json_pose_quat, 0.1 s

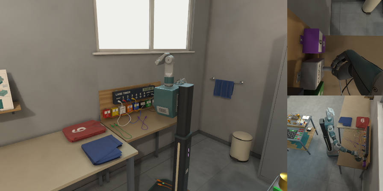R 539 -596 876, 67 30 -68, -40 -62 -68, 0, tips 11 37 124, 24 54 125, 5 51 123, -10 41 62, -22 40 55. Base. Camera -600 1145 1556, 59 -76 -26, -79 -61 0
{"arm": {"position": [0.539, -0.596, 0.876], "rotation": [0.287, -0.854, 0.330, -0.282], "gripper": 0.000, "thumb": [0.011, 0.037, 0.124], "index": [0.024, 0.054, 0.125], "middle": [0.005, 0.051, 0.123], "ring": [-0.010, 0.041, 0.062], "little": [-0.022, 0.040, 0.055]}, "base": [0.000, 0.000, 0.000]}

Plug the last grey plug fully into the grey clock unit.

{"arm": {"position": [0.549, -0.595, 0.876], "rotation": [0.288, -0.853, 0.328, -0.286], "thumb": [0.016, 0.046, 0.122], "index": [0.023, 0.050, 0.124], "middle": [0.006, 0.050, 0.123], "little": [-0.021, 0.040, 0.056]}, "base": [0.001, 0.000, 0.002]}
